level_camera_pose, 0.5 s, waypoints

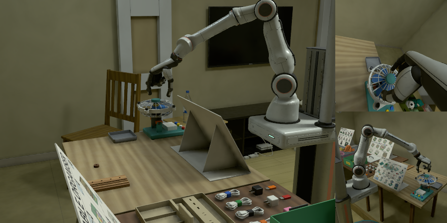R -49 384 1828, -4 100 -2, -93 -3 35, 55, tips 23 15 176, 21 120 178, 9 62 106, -14 57 94, -30 56 85. Base. Camera 631, 0 26 97, 100 1 0
R488596707496600498407497535055t500500500i500500500m500500500r500500500l500500500 B500500500

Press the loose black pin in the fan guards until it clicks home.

R502587729493600494405495532057t499497500
